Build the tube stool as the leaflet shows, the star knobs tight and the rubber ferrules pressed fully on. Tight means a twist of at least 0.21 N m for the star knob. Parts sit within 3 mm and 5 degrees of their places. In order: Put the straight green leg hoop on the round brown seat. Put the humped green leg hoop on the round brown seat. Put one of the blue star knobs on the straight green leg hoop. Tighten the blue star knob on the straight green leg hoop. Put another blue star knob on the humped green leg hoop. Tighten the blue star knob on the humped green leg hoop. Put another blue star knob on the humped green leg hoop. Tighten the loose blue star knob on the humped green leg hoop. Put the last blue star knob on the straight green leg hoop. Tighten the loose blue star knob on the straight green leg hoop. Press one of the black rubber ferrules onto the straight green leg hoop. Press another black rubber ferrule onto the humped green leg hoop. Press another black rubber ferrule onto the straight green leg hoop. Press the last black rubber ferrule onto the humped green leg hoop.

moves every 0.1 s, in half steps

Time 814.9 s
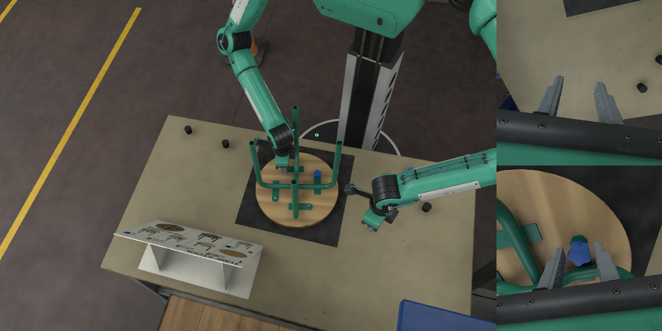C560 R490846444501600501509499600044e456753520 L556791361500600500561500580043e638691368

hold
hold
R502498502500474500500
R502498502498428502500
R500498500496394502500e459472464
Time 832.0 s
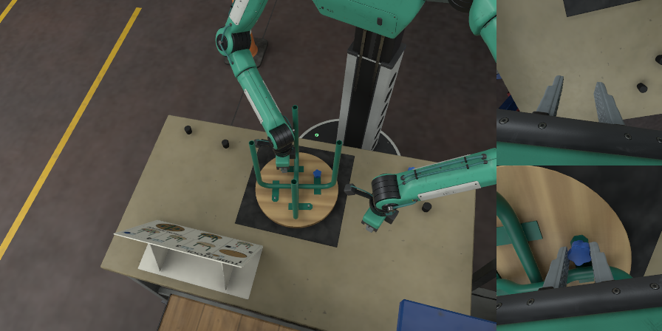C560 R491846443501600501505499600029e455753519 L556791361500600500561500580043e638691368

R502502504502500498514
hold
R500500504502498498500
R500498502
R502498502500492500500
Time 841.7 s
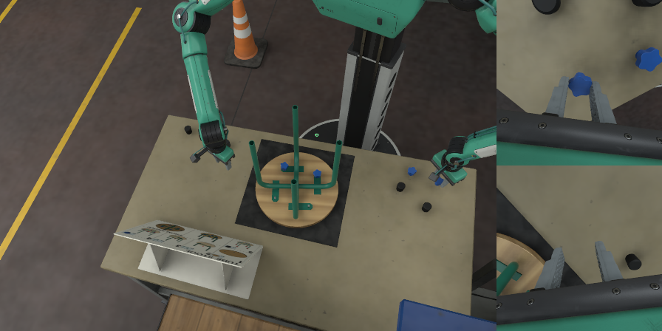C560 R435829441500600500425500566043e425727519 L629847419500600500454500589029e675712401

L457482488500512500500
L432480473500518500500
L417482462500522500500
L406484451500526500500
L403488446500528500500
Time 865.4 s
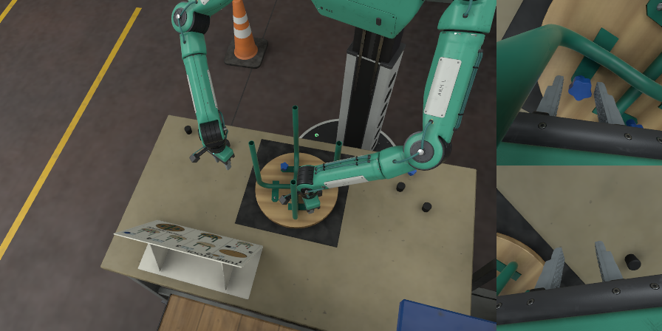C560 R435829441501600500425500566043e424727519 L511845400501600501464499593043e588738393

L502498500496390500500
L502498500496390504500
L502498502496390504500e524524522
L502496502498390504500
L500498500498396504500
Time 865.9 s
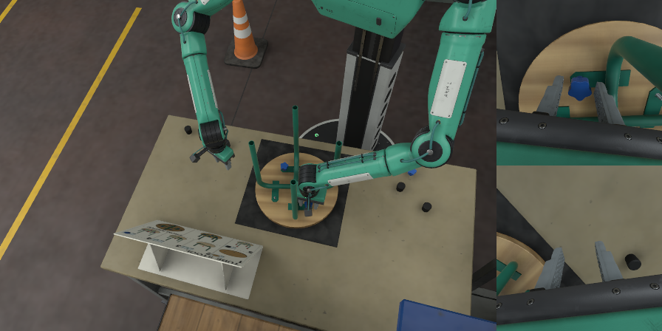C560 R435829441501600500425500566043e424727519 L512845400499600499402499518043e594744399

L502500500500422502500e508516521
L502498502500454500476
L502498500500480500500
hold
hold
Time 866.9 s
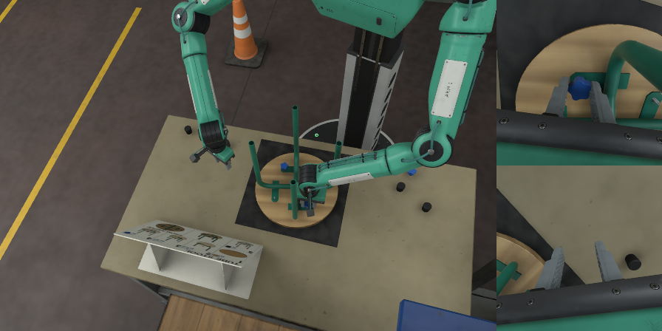C560 R435829441500600500425500566043e425727519 L511845400499600499405499531029e593743398

L504502502504614496500
L506502503507614495500e466474481
L506504503502614498500
L506504501500614502500
L506504501498614504500e481478484
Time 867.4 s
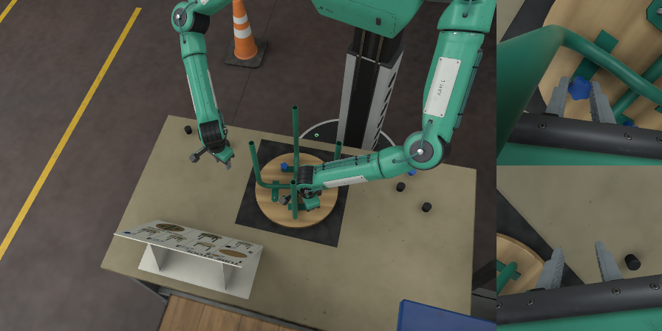C560 R434829441501600500425500566043e424727519 L511845400501600500470500595029e587736392

L508504501495614506500
L508504501496614504500
L508504499496612502500e477476486
L508504499496612502500e471474487
L508504499496614502500e473476489
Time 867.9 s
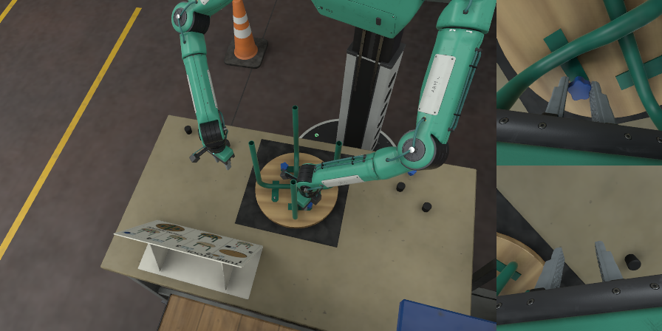C560 R435829441501600500425500566043e424726519 L511845401499600500575501566029e581730388

L508504497496614502500e475480493
L506504497494614501500e475482493
L506504497494614501500
L506504497496606502500
L506504497498568500500
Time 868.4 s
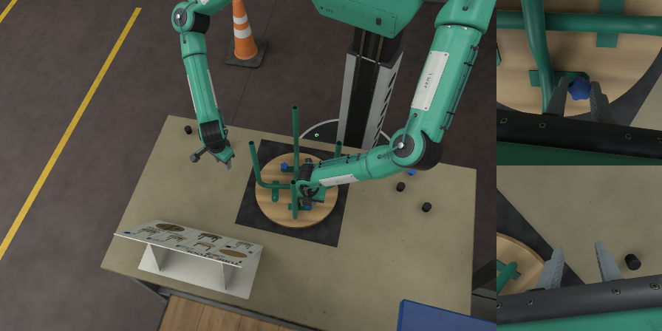C560 R435829441500600500425500566043e424727519 L511845401499600499595501470029e575724385

hold
L504504496498504502500
hold
hold
L504504496498498500514
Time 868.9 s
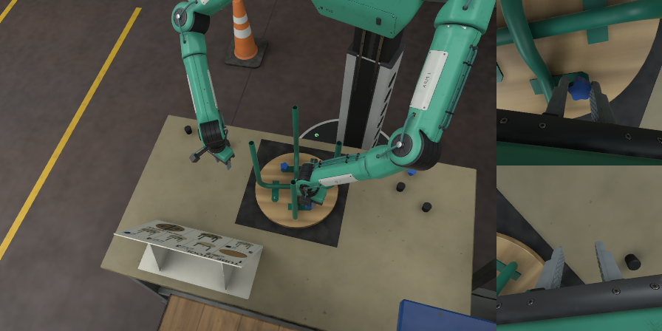C560 R435829441501600500425500566043e424727519 L511845401499600499591501459029e575723385

hold
hold
hold
L502498500500492502500
L502498500500456502500e504506504
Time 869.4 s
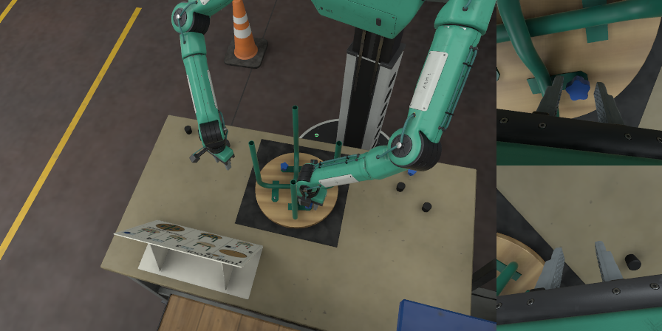C560 R435829441501600500425500566043e424727519 L511846400499600498592501461043e575724385

L502498500500414500500
L500498500500394500500
L502498498502390502500e523524508
L502498498502388502500
L502496500502388500500
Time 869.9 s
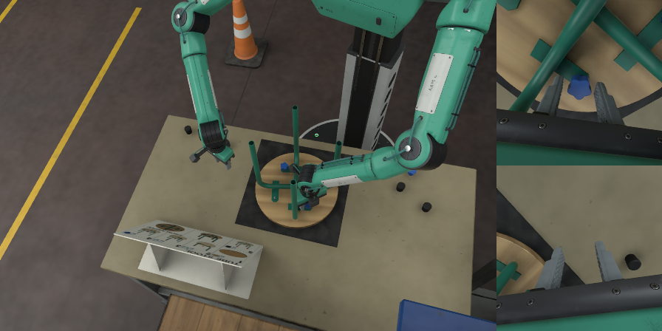C560 R435829441501600500425500566043e425726519 L511846400498600498592502540043e580729387

L504498500500390500500e519524512
L502498500500390500500
L500498500502390498500
L504498500504390496500e512522517
L504498500504390496500
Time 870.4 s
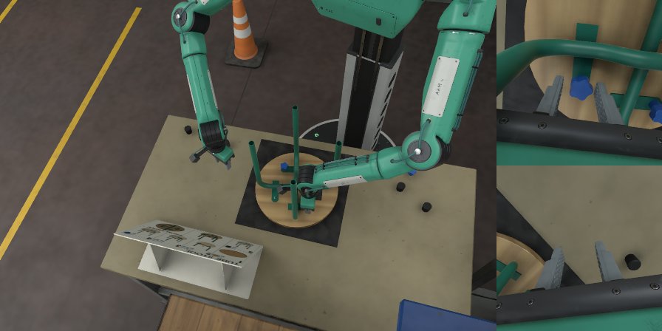C560 R435829441501600500425500566043e424726519 L511846400500600499514501599043e586735391

L502498500502390496500
L502498500500390498500e514522519
L502498500496390500500
L502498502496390502500
L502498502496390504500e522526522
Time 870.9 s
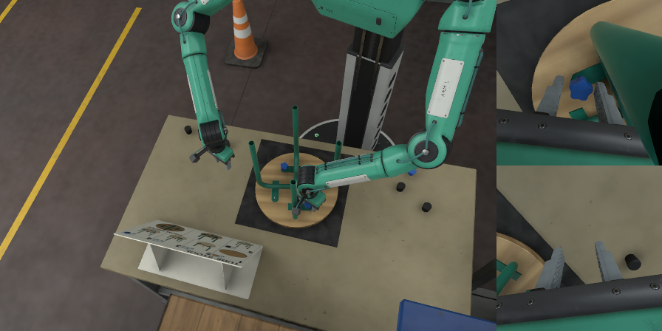C560 R435829441501600500425500566043e424726519 L512846400500600500417500556043e591741396

L502498500496390504500
L502498500498396504500
L502498502500422502500e510516521
L502498502500454500476
L500498500500480500500
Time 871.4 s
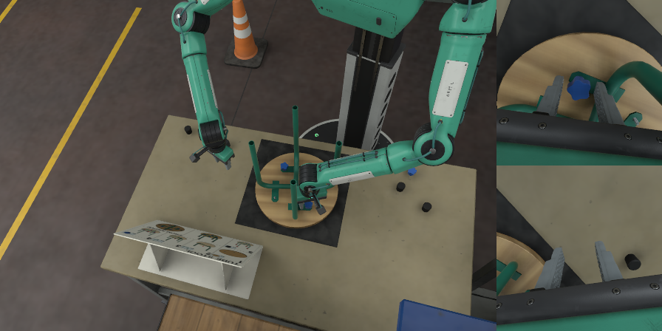C560 R435829441500600500425500566043e424726519 L512845400499600498402499481043e595746402

hold
L502498500500500502500
L502498500500508502500
L502498500500548500500
L502500500500590500500e482478474
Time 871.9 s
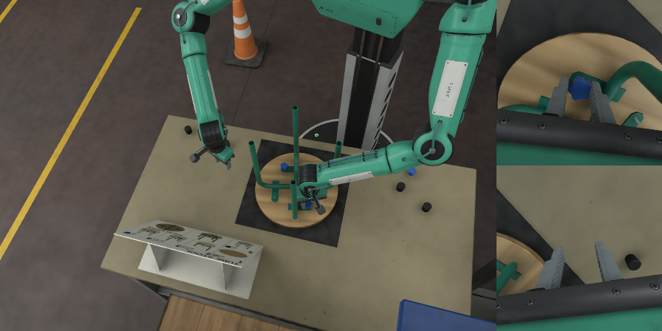C560 R435829441501600500425500566043e424727519 L512845400499600498400499492029e595746401

L502500500500610500500
L504500500502612498500
L504502502504612496500e468472477
L504502502506614497500
L506502501504614498500
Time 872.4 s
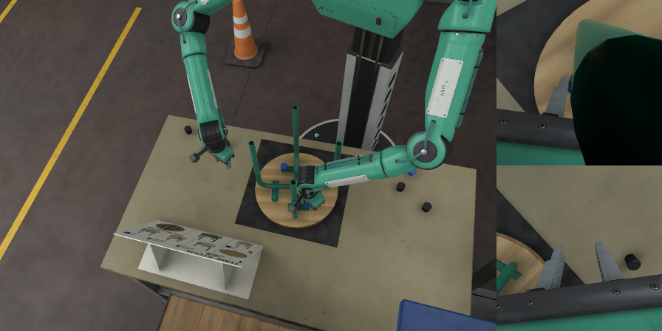C560 R435829441500600500425500566043e424726519 L511845400500600501442500581029e589738394

L506502501500614502500
L506502501498614504500e479476484
L506504501495614506500
L506504501496614504500
L506504499496614502500e477478486
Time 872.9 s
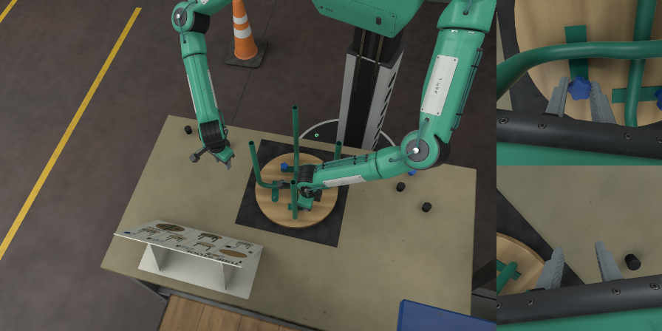C560 R435829441501600500425500566043e425726519 L511845400499600499532501595029e584732390

L508504499496614502500
L508504499496614502500
L508504499496614502500e473478491
L506504499496614502500e469476493
L506504497496614502500
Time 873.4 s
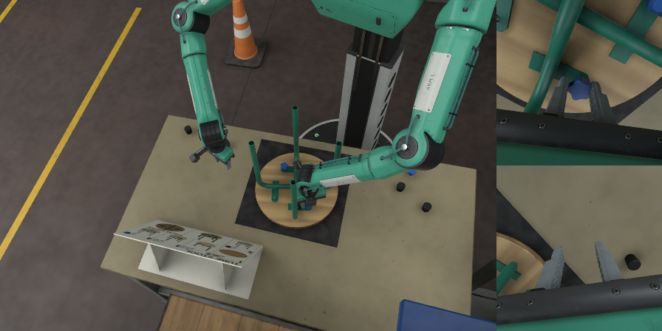C560 R435829441501600500425500566043e424727519 L511845401499600500600501509029e577726386

L506504497496606502500
L506504497496566502500
L506504497496524502500
hold
hold
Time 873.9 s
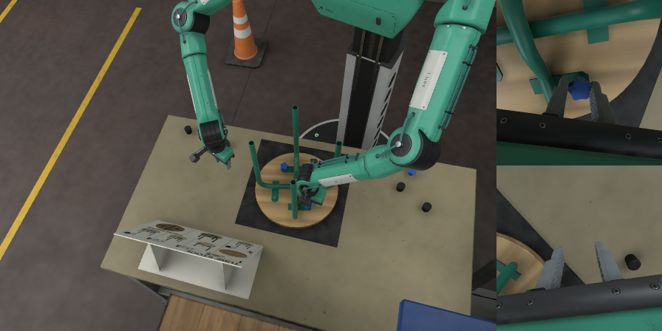C560 R435829441501600500425500566043e424727519 L511845401499600499591501459029e574723385

L504504496498500500514
hold
hold
hold
L502498502500474502500
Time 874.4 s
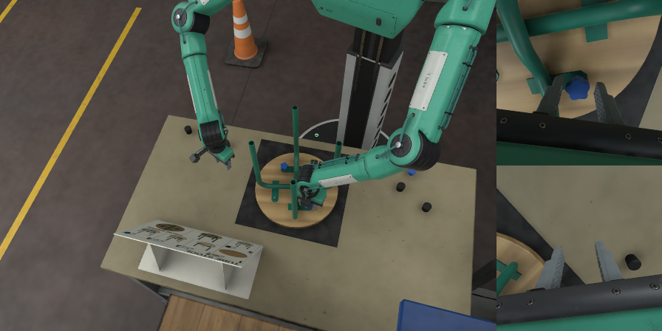C560 R435829441500600500425500566043e424727519 L511846400499600498591500459043e574724386

L502498502500432502500e510510503
L502498500500402502500
L500496498502390500500
L502498498502388500500e523522510
L502498500500390502500
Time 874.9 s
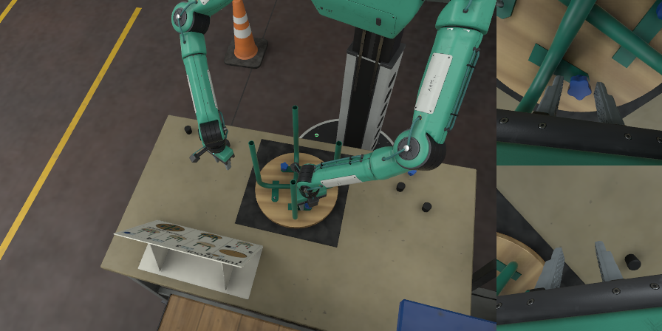C560 R435829441501600500425500566043e424727519 L511846400499600498591502540043e579728387

L502498500500390502500
L504498500502390500500e521524514
L504498500504390498500
L502498500504390498500
L502498500502390496500e510522517
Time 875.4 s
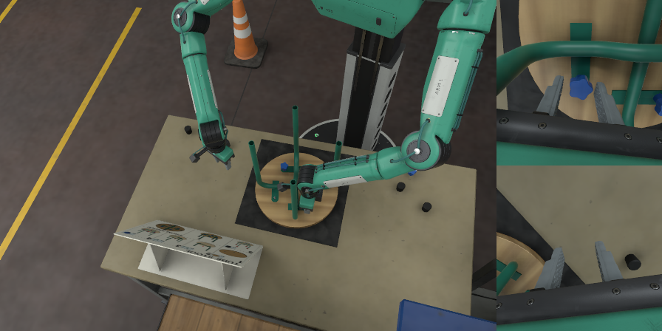C560 R435829441501600500425500566043e424726519 L511846400500600500514501599043e586735391

L502498500503390494500
L502498500502390496500
L504500502498390500500e516522520
L502498500496390502500
L502496500496390504500
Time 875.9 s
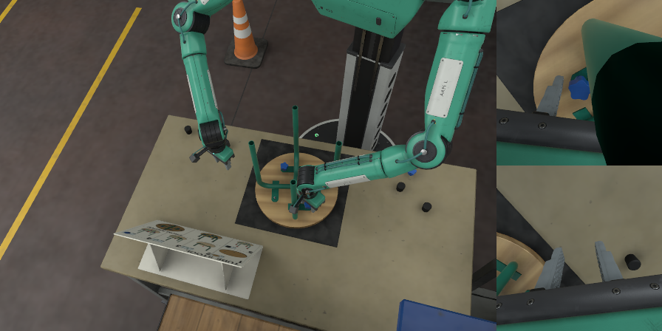C560 R435829441501600500425500566043e424726519 L511846400501600501430500571043e590740395

L504498502496390504500e522526524
L502498502498388504500
L500498500500406502500
L502498500500440500500
L502498500500470500476e498504504
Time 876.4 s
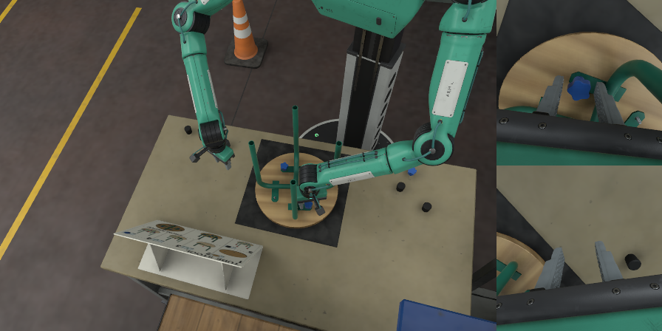C560 R435829441501600500425500566043e424726519 L512845400499600498401499484043e595746402

L502498502500488502500
hold
hold
L500498500500524502500
L500498500498566500500
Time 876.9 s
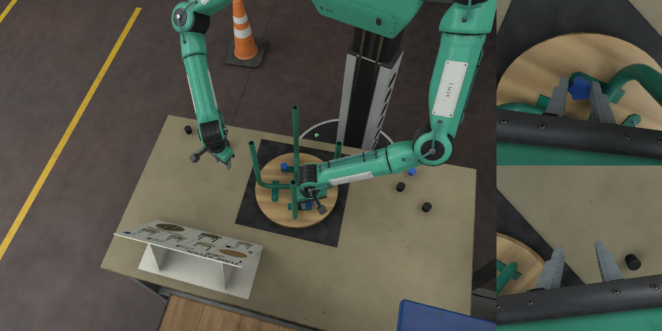C560 R435829441500600500425500566043e424727519 L512846400499600498401499484029e595746401

L502500500500596500500
L502500500500604498500e476472474
L504502500502606498500
L504502502504606496500
L504502502504606496500e468476483
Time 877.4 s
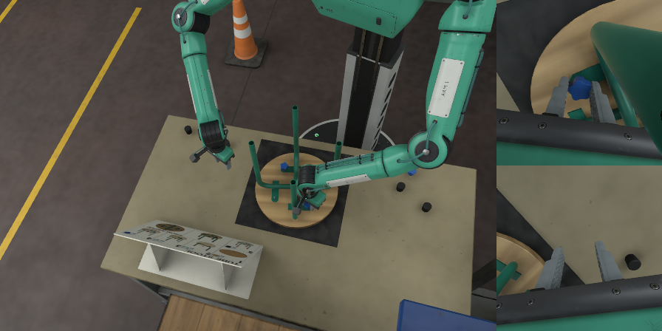C560 R435829441501600500425500566043e425726519 L511845400499600500422500563029e590740395

L506502501504606498500
L506502501500606500500
L506502501498606504500
L506502501498604504500e484478482
L506504501496606504500
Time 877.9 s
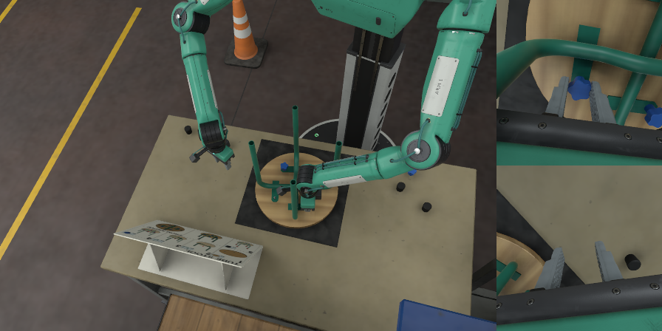C560 R435829441501600500425500566043e424727519 L511845400500600500518500598029e585734390

L506504499496606504500
L506504499496606502500e479478490
L508504499496594502500
L508504497496576502500
L506504497496562502500
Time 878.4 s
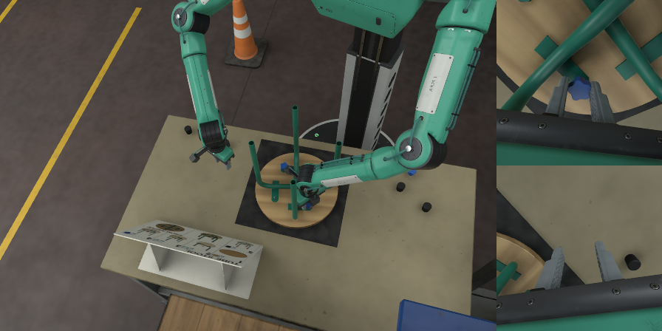C560 R435829441501600500425500566043e424727519 L511845401499600499584502554029e580729387

L506504497496556500500
L506504497496556500500e482488498
L506504497496558502500
L506504497496558502500
L506504497496558502500
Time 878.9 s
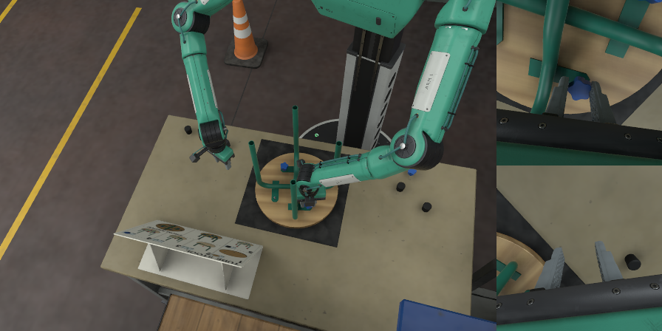C560 R435829441501600500425500566043e424727519 L511845401499600499600501500029e577725386

L506504497498546500500
L506504497498524500500
hold
hold
L504504496498502500515
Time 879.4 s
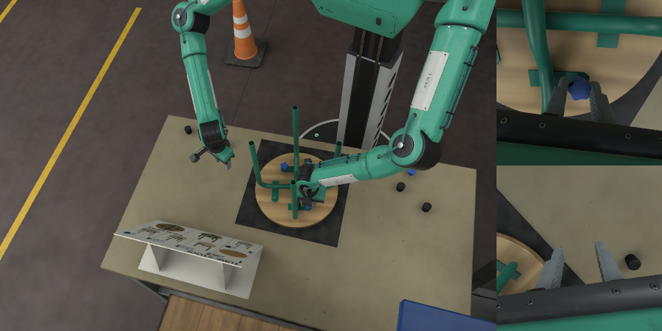C560 R435829441501600500425500566043e424727519 L511845401499600499598501480029e576725386

L504504496498502500514
hold
hold
L502496502
hold
